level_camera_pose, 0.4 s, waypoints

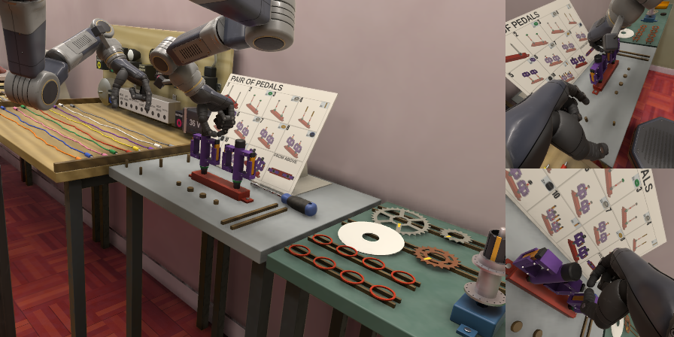R -63 257 1049, 27 93 -25, 72 -2 70, 0, tips 17 36 107, 19 53 108, 6 44 74, -10 41 66, -22 39 60. L -318 212 1156, 3 88 -47, -100 0 -7, 49, tips 16 -3 124, 15 -90 125, 7 -43 74, -10 -40 66, -22 -39 59. Base. Camera 390, 3 30 95, 100 -9 0
R484564512527593475572498570000t500500500i500500500m500500500r500500500l500500500 L421553539503588453400500493049t500500500i500500500m500500500r500500500l500500500 B500500500

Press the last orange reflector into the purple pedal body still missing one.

R484565512508599493572500570000t500505499i500498500 L421553539503589454400500493049
